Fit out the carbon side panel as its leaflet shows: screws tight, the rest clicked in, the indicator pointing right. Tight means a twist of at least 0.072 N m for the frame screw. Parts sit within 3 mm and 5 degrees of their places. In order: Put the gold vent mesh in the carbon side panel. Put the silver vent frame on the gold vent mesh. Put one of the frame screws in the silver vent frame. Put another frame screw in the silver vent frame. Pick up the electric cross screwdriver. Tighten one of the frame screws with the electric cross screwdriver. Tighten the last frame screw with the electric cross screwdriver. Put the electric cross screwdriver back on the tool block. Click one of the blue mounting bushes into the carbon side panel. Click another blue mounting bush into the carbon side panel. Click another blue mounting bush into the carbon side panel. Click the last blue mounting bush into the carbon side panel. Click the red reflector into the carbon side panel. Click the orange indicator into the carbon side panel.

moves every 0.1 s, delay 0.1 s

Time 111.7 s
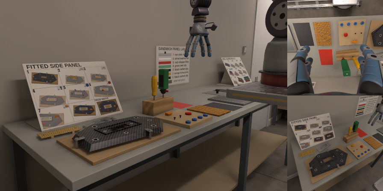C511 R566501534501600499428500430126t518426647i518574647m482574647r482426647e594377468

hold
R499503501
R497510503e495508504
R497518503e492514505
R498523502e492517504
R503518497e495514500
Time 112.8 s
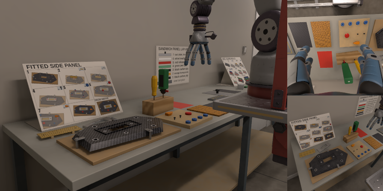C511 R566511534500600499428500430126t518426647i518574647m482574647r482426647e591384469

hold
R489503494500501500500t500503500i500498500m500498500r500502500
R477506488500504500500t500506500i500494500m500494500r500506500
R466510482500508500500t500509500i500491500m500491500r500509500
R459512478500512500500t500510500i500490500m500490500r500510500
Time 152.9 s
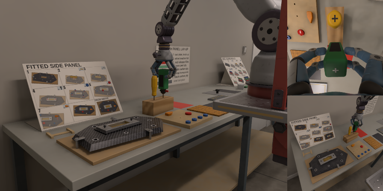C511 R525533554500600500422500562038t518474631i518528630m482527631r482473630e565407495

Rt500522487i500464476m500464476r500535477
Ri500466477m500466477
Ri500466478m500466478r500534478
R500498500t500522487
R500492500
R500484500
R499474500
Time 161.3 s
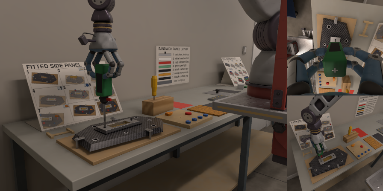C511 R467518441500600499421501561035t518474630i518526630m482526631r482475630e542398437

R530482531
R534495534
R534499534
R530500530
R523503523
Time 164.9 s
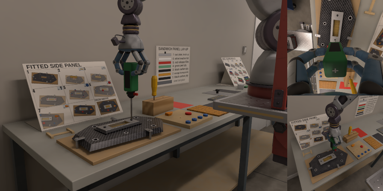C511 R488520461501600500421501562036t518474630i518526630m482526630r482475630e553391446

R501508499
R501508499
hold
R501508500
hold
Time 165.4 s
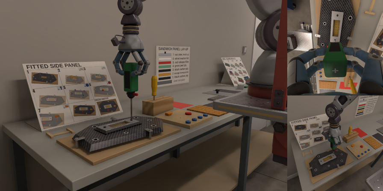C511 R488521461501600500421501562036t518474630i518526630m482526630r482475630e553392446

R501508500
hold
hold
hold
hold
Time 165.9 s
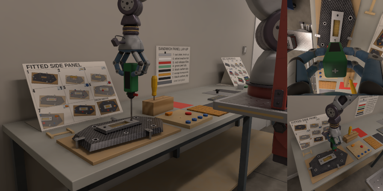C511 R488521461501600500421501561036t518474630i518526630m482526630r482475630e553392446

hold
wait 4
R501508500
hold
hold
hold
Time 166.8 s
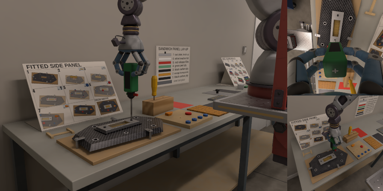C511 R487521461501600500421501561036t518474630i518526630m482526630r482475630e553392446

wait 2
R501498499
R503487501
R510476510
R517466520
R526475531
R531488537
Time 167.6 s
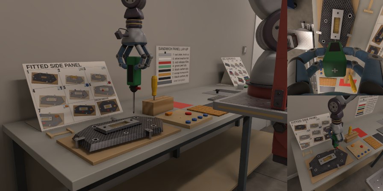C511 R493512467500600500421501562035t518474630i518525630m482526631r482474631e563387447

R534494541
R534497541
R535499541501500499500
R535500541
R534500542
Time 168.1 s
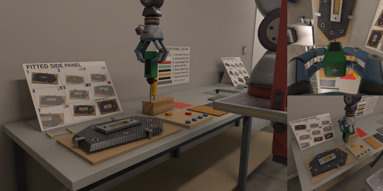C511 R511510488501600500422501562035t518474630i518525630m482526631r482474631e572384453

R533499543
R532499543
R530499544501501500500
R527499547
R523499549
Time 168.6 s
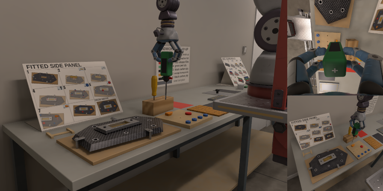C511 R528510510500600500422501563035t518474630i518525630m482526631r482474631e578384462

R516500551
R509500552
R498500552
R490499550
R484501547
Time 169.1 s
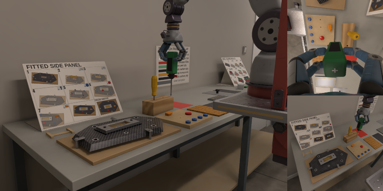C511 R533510537501600500422501563035t518474630i518525630m482526631r482474631e575391477

R484503541
R486506531
R491507521
R495505511
hold
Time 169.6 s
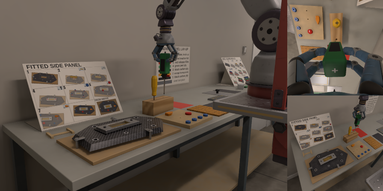C511 R526513554501600500422501563035t518474630i518525630m482526631r482474631e570399488

hold
hold
R499503499
R498507499
R498511499
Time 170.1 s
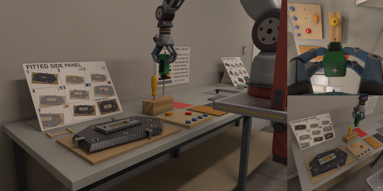C511 R526514554501600500422501563035t518474630i518525630m482526631r482474631e569400488

R499513499
R500517500
R500520500
R501523500
R500532499500500499500
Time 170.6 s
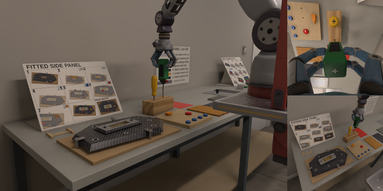C511 R525520554500600501422500563036t518474629i518526629m482526630r482474629e568402490

R501539498
R500521499
R501509500
hold
hold
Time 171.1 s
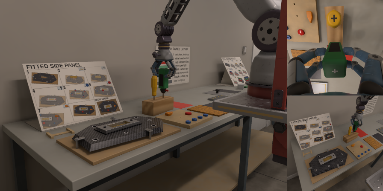C511 R525533554501600501422501563035t518474630i518525630m482526630r482474630e565407495

hold
R500499500t500518491i500473485m500473485r500528484
Rt500506497i500489496m500489496r500511496
Rt500499500i500499500m500499500r500501500
Ri500500501m500501500r500500501
Rt500499500i500501500
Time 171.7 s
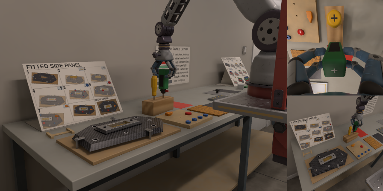C511 R525533554501600501422500563039t518472631i518527631m482527631r482472631e565407495

Rm500500499r500500499
Rt500498499i500502499m500502499r500498499
Rt500494500i500506501m500506501r500494500
Rt500492504i500510506m500510506r500490505
Rt500495505i500507506m500507506r500493505
Rr500497504
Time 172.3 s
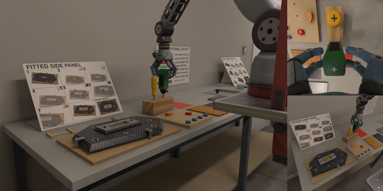C511 R525532554501600501422501563056t518464634i518536635m482536635r482463635e565407495

Ri500500501m500500501r500501501
R500499500t500501500
R500488500
R500476500t500500501
R500464500t500499501
R500460500
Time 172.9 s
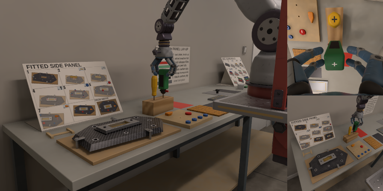C511 R525526554501600501422500563056t518465635i518536636m482536636r482464636e567403491

R500463500
R500473500
R500485500
hold
hold
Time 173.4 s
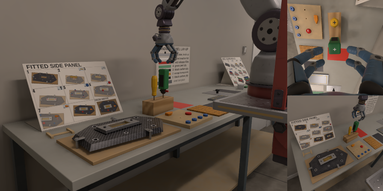C511 R525511554501600501422500563056t518464636i518536636m482536636r482464636e570398487

hold
R509500493t500504495i500496495m500496495r500504495
R520500484t500507495i500493495m500493495r500507495
R531501475500501500500t500510496i500491496m500490496r500509496
R536505470i500496498m500496498r500504498
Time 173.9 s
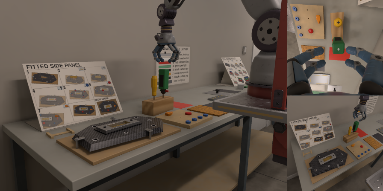C511 R531511549501600501422500563046t518469631i518531632m482531632r482469632e574394482

R540511467500501500500i500498499m500497499r500503499
R541516467500501500500t500498501i500498499m500498499
R540523467500502500500t500501500i500497500m500497500r500503500
R538528469t500501500m500498500r500502500
R534535472499501500500
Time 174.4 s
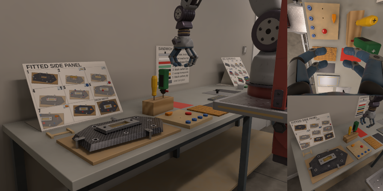C511 R551520532501600501424500565036t518474631i518526631m482526631r482474630e583388475

R531540475499501500500
R528544477
R526546479500502500500
R524548481
R522548482
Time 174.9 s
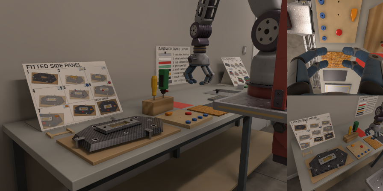C511 R567542520500600500425500567034t518475631i518525631m482525631r482475630e582394486

R519546484500501500500
R516544487
R510536492500501500500
R505527496
R502515498
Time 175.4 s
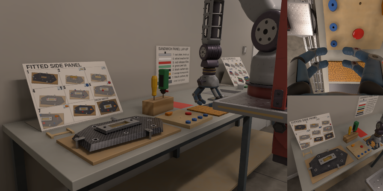C511 R575564513500600500426500568034t518475631i518525631m482525631r482475630e579408504

hold
hold
hold
R499507500i500498500m500498500r500502500
R499514500t500500499i500497499m500497499r500502499
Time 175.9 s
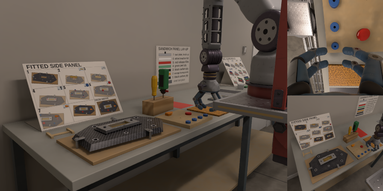C511 R575567513500600500426500568034t518475631i518525631m482525631r482475630e578410506

R499514500t500506497i500488495m500489496r500511496
R500510500t500502500i500499500m500499500r500501500
R500505500t500504499i500494498m500494498r500506498
Rt500498501i500505502m500504502r500496502
Rt500499501
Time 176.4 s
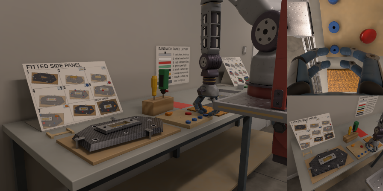C511 R575572513500600500426500568023t518479630i518518629m482519629r482481629e577415509

Rt500498501i500505502
Rt500503501i500499501m500499501r500501501
Rt500506500i500496500m500495500r500504500
Rt500506500i500495500m500495500r500505500
Rt500504500i500495500m500495500r500505500
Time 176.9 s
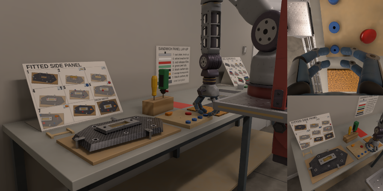C511 R575572513500600500426500568020t518482631i518519630m482518630r482481630e577415509

Rt500502500i500495500m500495500r500505500
Rt500502500i500495500r500505500
Rt500499499i500497499m500498499r500502499
Rt500501498i500495497m500497498r500503498
R500500500
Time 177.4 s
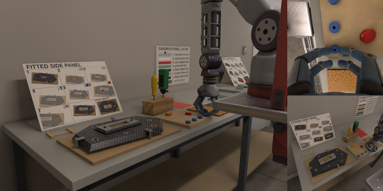C511 R575572513500600500426500568016t518483630i518515630m482513630r482486629e577414509

R500496500t500505498i500494497m500495498r500504498
R500490500i500494498r500504499
R498481498t500506498i500493498m500496499r500504499
R494474496t500507497i500491496m500496498r500504498
R485471487t500508496i500489495m500495498r500504498
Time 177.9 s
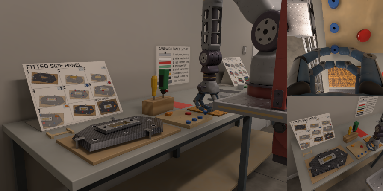C511 R574565512500600500426500568015t519484631i518515631m482508627r482492627e578408503

R475472477t500508496i500487494m500495498r500505498
R465480469500501500500
R460489465t500507497i500489495m500499500r500502500
R458496464t500506497i500491496m500500501r500500501
R458498463499501500500t500505497i500493496m500502501r500498501
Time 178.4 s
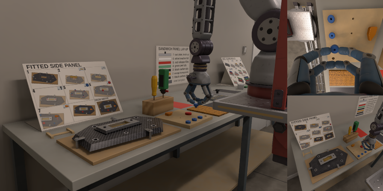C511 R556556496500600500427500568015t519484632i518515631m482506628r482493628e565399485

R457499463t500504498i500494497m500502501r500497501
R457500463500501500500t500503498i500495497m500503501r500497501
R457500463i500495498
R457500463500501500500i500496498m500502501r500498501
R457500463t500502499m500502501
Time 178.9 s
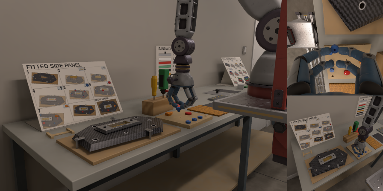C511 R534556477501600500428500570015t519484631i518515632m482509629r482490629e549400468

R458501463
R461502465499501501500
R465503468t500504498i500495497m500499500r500501500
R472506476i500494497m500498499
R481508483
